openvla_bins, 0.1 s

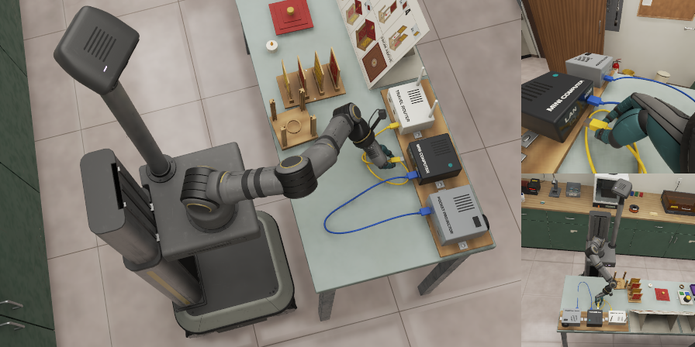R 387 -40 1766, 64 12 76, 16 94 -29, 3, tips 14 29 104, 14 51 106, 6 38 53. Base. Camera 1705, -8 -36 -93

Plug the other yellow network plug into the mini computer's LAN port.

130 127 129 123 133 121 0 128 128 128 128 128 128 128 128 128 128 128 128
